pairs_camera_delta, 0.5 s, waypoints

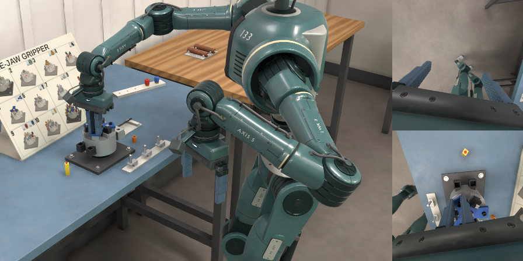R -299 -4 1692, -2 87 49, -89 -24 38, 14. L 15 117 1249, -2 87 49, -58 -41 70, 110. Base. Camera 945, 3 -87 -48

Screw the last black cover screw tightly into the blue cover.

R: position x=+0 y=-8 z=+13 rotation rx=-0.4 ry=-0.3 rz=-0.2 grip=-3 | L: position x=+0 y=+0 z=+0 | base forward=+0 left=+0 turn_left=+0.0
